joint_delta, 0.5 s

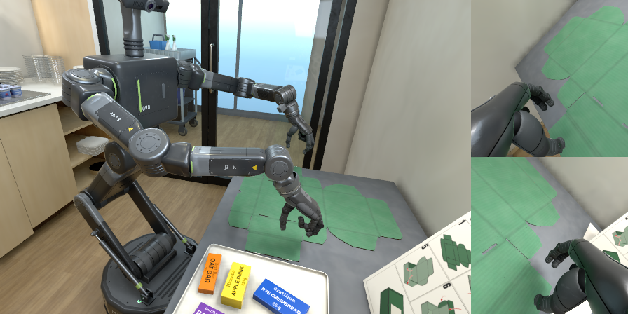R joints 72 11 -59 44 57 -63 1, 675 -104 71, -11 -5 -99, 90 42 -13, 56, tips 15 11 124, 24 83 125, 6 82 125, -10 40 66, -22 39 59. L joints 67 57 -64 95 58 -72 41, 545 323 128, -11 -1 -99, -99 -7 11, 56, tips 15 -11 124, 24 -82 125, 6 -83 125, -10 -41 66, -21 -39 60. Torso joints 300. Base. Camera 772 -702 557, -40 81 -43, 88 47 5

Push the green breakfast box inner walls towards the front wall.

R490468503423502547460499t500500500i500500500m500500500r500500500l500500500 L442466463381474617463501t499500500i500500500m500500500r500500500l500500500
